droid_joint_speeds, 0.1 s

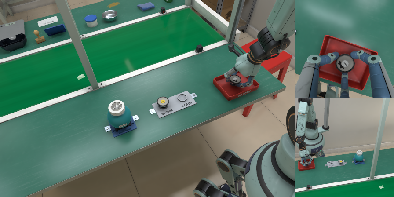R joints 45 13 141 82 20 2, 265 -224 37, 31 -2 -95, -54 -83 -16, 37, tips 0 -24 145, 22 12 145, -25 14 146. Torso joints 161. Base. Camera 57 444 709, 48 -41 -78, -72 -69 -8

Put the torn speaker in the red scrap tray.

[-0.01, 0.07, 0.00, 0.21, -0.01, -0.22, 0.84, 0.000, 0.000, 0.000, 0.000, 0.000, 0.000, 0.000, 0.000, 0.000, 0.000, 0.000, 0.000, 0.00]
